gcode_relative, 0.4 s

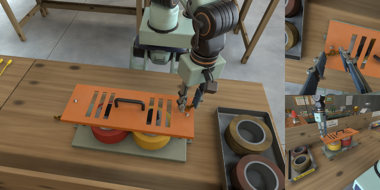R 517 120 230, 1 0 -100, 47 -89 0, 38. Base. Camera 909 30 729, -63 -9 -77, -15 99 1

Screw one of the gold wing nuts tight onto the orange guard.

G91 G1 X4.4 Y2.5 Z-9.2 A0.0 B0.0 C0.0 S27.9
